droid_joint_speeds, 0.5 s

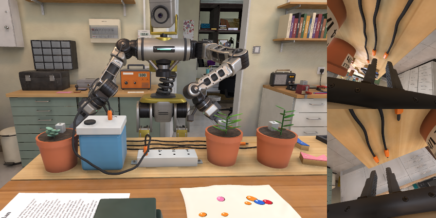R joints 30 27 -28 92 -9 -115 -76, 477 -374 915, 11 -68 -72, 99 -2 16, 22. L joints 82 26 -111 88 59 -102 -18, 476 245 904, 13 68 -72, -99 1 -17, 22. Torso joints 469. Base. Camera 1290 -36 1206, -96 3 -26, 3 100 1

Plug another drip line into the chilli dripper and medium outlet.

[0.02, 0.01, -0.01, -0.22, 0.11, 0.03, -0.16, 0.80, -0.05, 0.07, 0.00, -0.14, 0.12, 0.03, -0.28, 0.80, 0.000, 0.000, 0.000, 0.000]
